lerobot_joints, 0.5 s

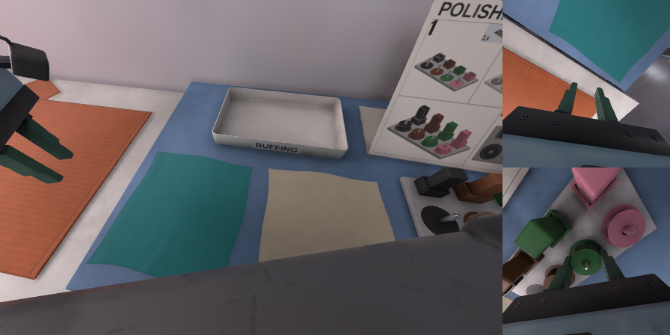R joints 103 128 -75 131 99 -82 51, 214 -540 32, 0 0 -100, -73 -68 0, 50. L joints 133 60 -75 124 108 -107 -20, 402 266 139, 0 0 -100, -100 -5 0, 34. Torso joints 327. Base. Camera 209 -10 364, 54 -7 -84, -14 -99 0
{"right_j1.pos": 103.2, "right_j2.pos": 128.1, "right_j3.pos": -74.8, "right_j4.pos": 131.0, "right_j5.pos": 99.0, "right_j6.pos": -82.1, "right_j7.pos": 51.1, "right_grip.pos": 45, "left_j1.pos": 132.9, "left_j2.pos": 59.8, "left_j3.pos": -75.1, "left_j4.pos": 124.3, "left_j5.pos": 108.4, "left_j6.pos": -106.6, "left_j7.pos": -19.5, "left_grip.pos": 31, "t1.pos": 326.8, "forward.pos": 0.0, "left.pos": 0.0, "turn_left.pos": 0.0}

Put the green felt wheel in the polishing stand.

{"right_j1.pos": 104.4, "right_j2.pos": 127.8, "right_j3.pos": -76.1, "right_j4.pos": 131.1, "right_j5.pos": 98.2, "right_j6.pos": -82.2, "right_j7.pos": 51.3, "right_grip.pos": 56, "left_j1.pos": 132.8, "left_j2.pos": 59.8, "left_j3.pos": -75.2, "left_j4.pos": 124.3, "left_j5.pos": 108.3, "left_j6.pos": -106.5, "left_j7.pos": -19.6, "left_grip.pos": 31, "t1.pos": 327.4, "forward.pos": -0.2, "left.pos": 0.0, "turn_left.pos": 0.0}
